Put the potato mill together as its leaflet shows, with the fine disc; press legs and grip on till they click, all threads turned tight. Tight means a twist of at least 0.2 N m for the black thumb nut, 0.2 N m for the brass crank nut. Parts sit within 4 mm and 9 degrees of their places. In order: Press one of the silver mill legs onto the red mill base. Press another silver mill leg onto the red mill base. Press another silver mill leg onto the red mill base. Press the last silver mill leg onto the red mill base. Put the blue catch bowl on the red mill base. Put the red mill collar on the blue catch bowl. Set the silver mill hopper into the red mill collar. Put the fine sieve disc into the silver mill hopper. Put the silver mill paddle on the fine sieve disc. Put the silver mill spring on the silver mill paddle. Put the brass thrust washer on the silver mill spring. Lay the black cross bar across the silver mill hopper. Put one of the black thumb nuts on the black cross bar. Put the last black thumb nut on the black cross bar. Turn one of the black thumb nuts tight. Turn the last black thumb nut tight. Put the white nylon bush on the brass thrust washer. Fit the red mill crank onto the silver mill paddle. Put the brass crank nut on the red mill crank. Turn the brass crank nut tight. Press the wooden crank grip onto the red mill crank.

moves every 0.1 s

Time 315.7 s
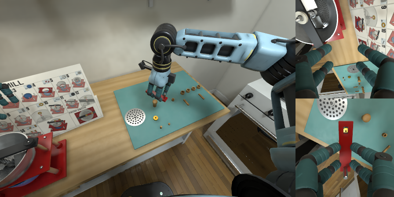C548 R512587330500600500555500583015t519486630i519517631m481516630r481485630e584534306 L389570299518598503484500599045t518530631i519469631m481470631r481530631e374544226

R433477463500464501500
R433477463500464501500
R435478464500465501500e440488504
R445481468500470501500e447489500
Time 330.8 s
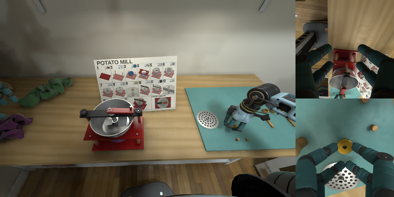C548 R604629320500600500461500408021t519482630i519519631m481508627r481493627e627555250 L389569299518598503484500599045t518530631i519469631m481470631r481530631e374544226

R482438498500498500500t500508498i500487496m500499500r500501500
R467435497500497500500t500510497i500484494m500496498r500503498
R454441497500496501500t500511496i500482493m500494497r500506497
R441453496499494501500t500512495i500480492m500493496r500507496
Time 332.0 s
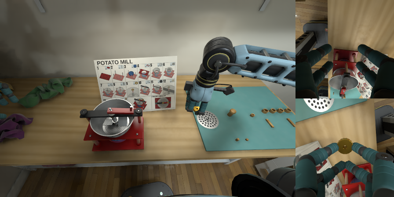C548 R544590317501600501479501402020t519483630i519519631m481507627r481495627e613538284 L389569299517598503484500599045t518530631i519469631m481470631r481530631e374544226

R423479494500493502500
R423479494500493502500
R423479494500493502500e435475536
R423479494500493501500e431477530
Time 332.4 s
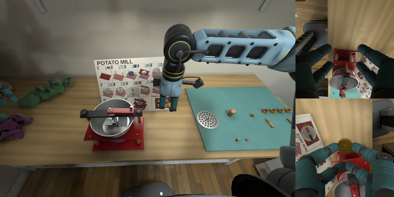C548 R518583315501600501487501401020t519483630i519519631m481507627r481495627e593529300 L389569299517598503484500599045t518530631i519469631m481470631r481530631e374544226

R423479495500493501500e428479523
R423479494500493502500
R423479494500494502500
R424479494500494502500
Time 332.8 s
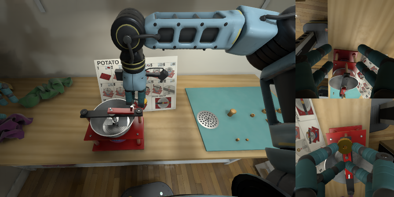C548 R488574313501600500496500400020t519483630i519519631m481507627r481495627e568522306 L389569299517598503484500599045t518530631i519469631m481470631r481530631e374544226

R425481494501493502500
R429491495501493502500
R437502495501494501500
R457515496
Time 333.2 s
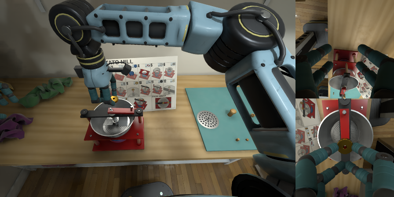C548 R465572312501600500504500400020t519483630i519519631m481507627r481495627e543522304 L390569299518598503484500599045t518530631i519469631m481470631r481530631e375544226

R478522497
R494519499
R501512499
R502505499
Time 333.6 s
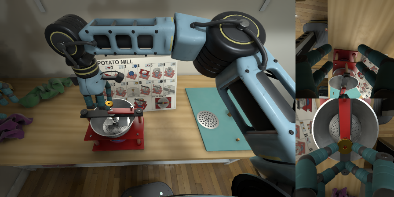C548 R461578311500600500505500400020t519483630i519519631m481507627r481495627e538525304 L390569299518598503484500599045t518530631i519469631m481470631r481530631e375544226

R501502499500500501500t500509498i500483494m500498499r500502499
Rt500505499i500489496m500503501r500497501
hold
hold
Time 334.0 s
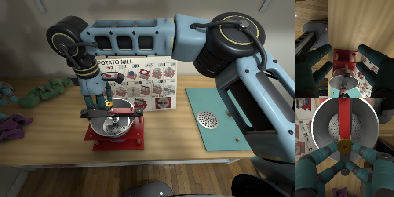C548 R461578311499600500505500400021t519482631i519519631m481509628r481493627e538525304 L390569299518598503483500599045t518530631i519469631m481470631r481530631e375544226

R502499499
hold
R502499498
R503499498
hold
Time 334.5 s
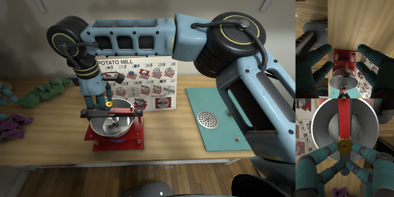C548 R461578311499600500505500400021t519482631i519519631m481509628r481492628e539525304 L390569299518598503484500599045t518530631i519469631m481470631r481530631e375544226

hold
hold
hold
R500503498502500498500
R499507498503500497500
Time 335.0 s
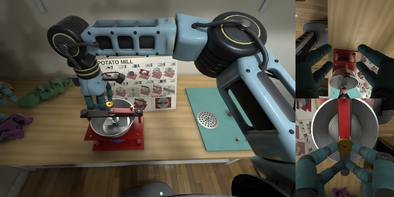C548 R462578311499600500505500400021t519482631i519519631m481509628r481492628e538525304 L390569299518598503484500599045t518530631i519469631m481470631r481530631e375544226

R499508498502500497500
R500507499
R501505499
R502505499
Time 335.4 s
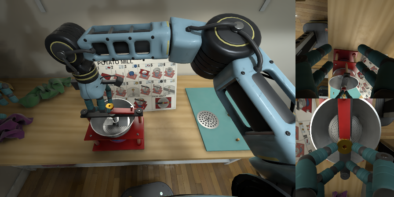C548 R461581311502600502505502400021t519482631i519519631m481509628r481492628e537525304 L390569299518598503483500599045t518530631i519469631m481470631r481530631e375544226

R502505499
R502505499
R501505499
R501504499
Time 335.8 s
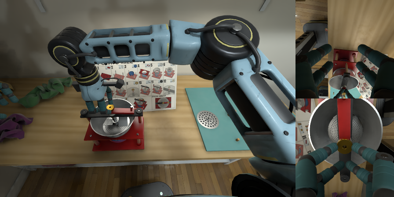C548 R461583311502600502505502400021t519482631i519519631m481509628r481492628e537526304 L390569299518598503484500599045t518530631i519469631m481470631r481530631e375544226

R501503499
hold
Rt500509497i501488496m500498499r500502499
Rt500510496i501486495m500496498r500504498
Rt500512495i501483494m500494497r500506497
Rt500509497i501486495m500495498r500504498
R502500499t500503500i500495499m500499500r500501500 Lt500492499i500512498m500512498r500488498
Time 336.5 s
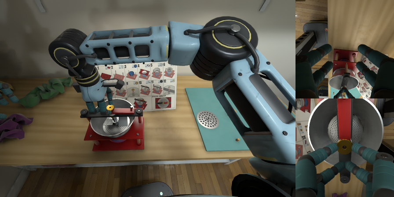C548 R461584311503600502505502400020t519482630i519518630m481507627r481494626e536526304 L390569299518598503484500599045t518530631i519469631m481470631r481530631e375544226

R502499499t500498501i500501500m500503501r500498501 L503499500500499500500t500497500i500503500m500503500r500497500
Rt500497500i500503500m500505501r500495501 L515500502500492501500t500489497i500516496m500517496r500483496
R501496499t500495500i500505500m500506501r500494501 L529501505500483502500t500502501i500497501m500497501r500503501
R501485499t500485500i500516500m500519503r500479503 L548503509499472503500t500503501
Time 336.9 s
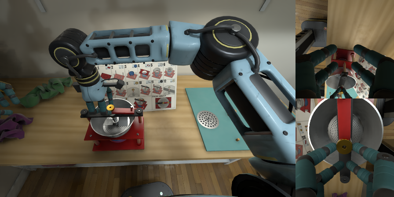C548 R461584311503600502505502400025t519479631i519520631m481510628r481491627e537526304 L392570300517598504479500598028t518523630i519479629m481480630r481521630e375543227

R504472499500500502500t500488500i500513500m500519503r500479503 L563504512498464504500
R518463500500500509500i500509500m500517502r500482502 L572505514498459504500t500502500
R535463501499500518500m500510501r500489501 L575505515498457503500
R555478504498499528500 L576506515497456503500e516478547
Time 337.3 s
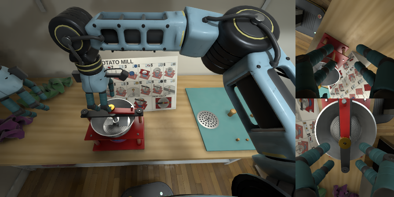C548 R466573312494600502504503400050t519467631i519533631m481530631r481470630e547522305 L416572305508599508435499576039t518528631i519473631m481473631r481527631e377540237

R568496504497499535500 L577506515496456502500e523476553
R575510504496499539500m500502500 L576506515496456502500
R574515502496499539500 L575506516496456501500
R561515500497500533500e601549455 L574505515496456500500
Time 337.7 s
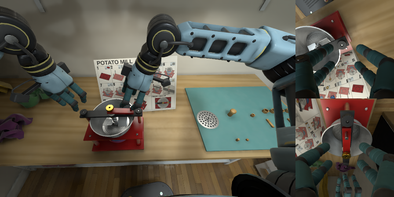C549 R487573313451587499505501400050t519467631i519533631m481532631r481468631e589535303 L440574311501600505406499533039t518528631i519473631m481473631r481527631e385531256

R545512499498500525500 L571506514496457500500
R526507499499500514500 L559505511497464499500
L543504509498473499500
L524502505499484499500
